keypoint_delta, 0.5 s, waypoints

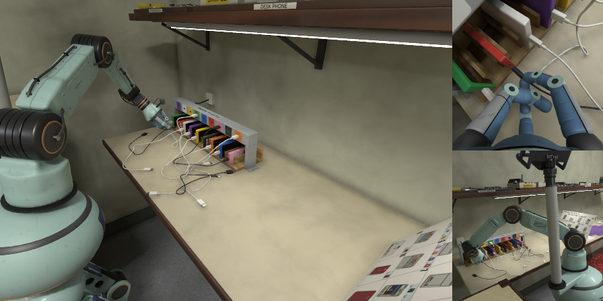R -281 492 1182, 68 74 -1, -51 46 -72, 12, tips 0 29 103, 5 -3 142, -6 -3 142. Base. Camera 536, 0 46 89, 100 -1 0

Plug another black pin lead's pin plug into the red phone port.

R505499503503498504498503497t500501500i487498492m514498492 B500500500
